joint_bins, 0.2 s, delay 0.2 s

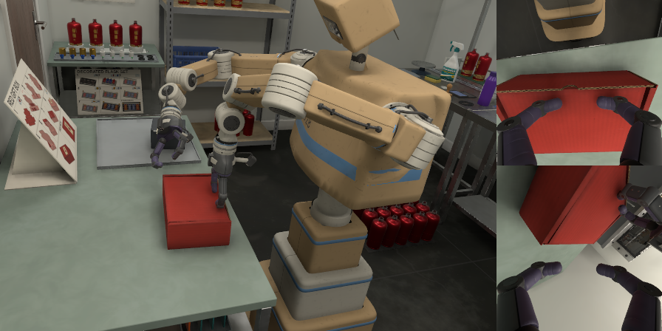R joints 82 42 -86 88 -35 23 25, 497 -92 130, 18 84 -51, -56 51 65, 48, tips 0 -33 130, 0 32 130. L joints 112 -9 -112 87 -66 16 92, 381 17 73, 8 -1 -100, 7 100 0, 48, tips 0 33 130, 0 -32 130. Torso joints 457. Base. Camera 631 918 685, -30 -83 -47, -95 29 10

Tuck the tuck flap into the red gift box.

152 145 123 171 98 101 170 97 128 128 128 128 128 128 140 150 139 154 123 130 133 98 128 128 128 128 128 128 128 128 128 128
